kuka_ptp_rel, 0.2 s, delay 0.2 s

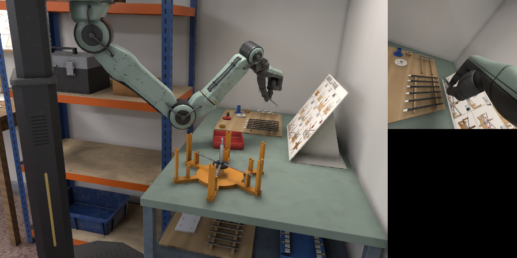R joints 17 41 98 27 -93 -20, 766 -91 172, 22 10 -97, 93 27 24, 0, tips 20 46 148, 22 66 150, 8 54 76, -13 51 67. Torso joints 539. Base. Camera -109 -1154 470, 42 85 -32, 90 -43 3

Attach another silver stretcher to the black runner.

PTP_REL {A1 0.09, A2 0.09, A3 -0.09, A4 -0.01, A5 -0.24, A6 -0.01}
